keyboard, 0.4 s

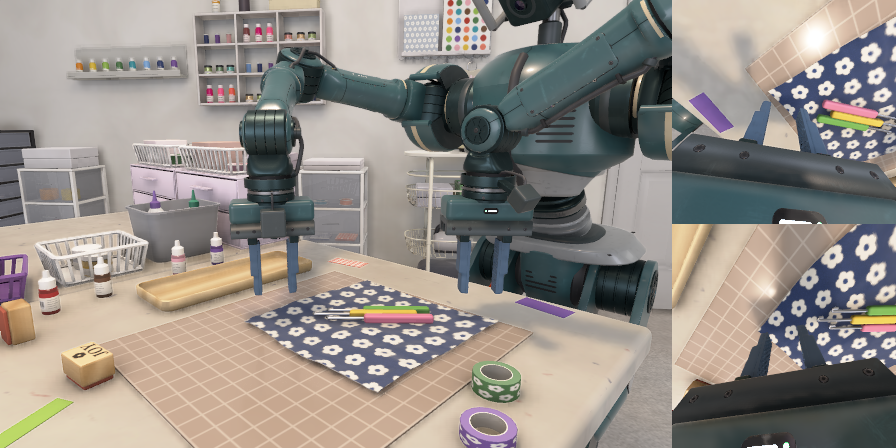R -87 214 604, 1 100 0, 98 -1 18, 36. L 199 211 594, -1 100 0, -100 -1 4, 36. Base. Camera 271, 0 21 98, 100 1 0

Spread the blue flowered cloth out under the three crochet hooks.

R> a23 r1 s1 e11
